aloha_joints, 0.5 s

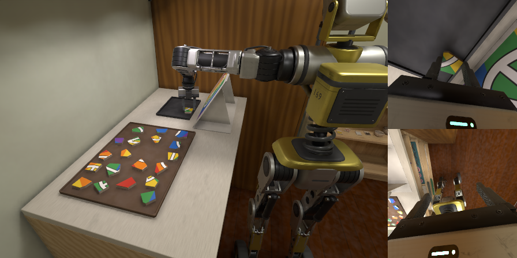R joints 110 34 -66 110 -60 115 -93, 321 -118 1258, 0 0 -100, 0 -100 0, 110. L joints 90 75 -118 80 -85 63 8, 400 510 891, 0 0 -100, 8 -100 0, 48. Torso joints 485. Base. Camera -667 423 1441, 84 5 -54, 5 -100 0
[1.578, 1.317, -2.059, 1.399, -1.476, 1.098, 0.136, 0.44, 1.920, 0.590, -1.150, 1.918, -1.039, 2.012, -1.625, 1.00, 0.485, 0.000, 0.000, 0.000]

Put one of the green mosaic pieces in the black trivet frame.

[1.573, 1.315, -2.060, 1.399, -1.478, 1.092, 0.139, 0.56, 1.920, 0.590, -1.150, 1.918, -1.039, 2.012, -1.625, 1.00, 0.485, 0.000, 0.000, 0.000]
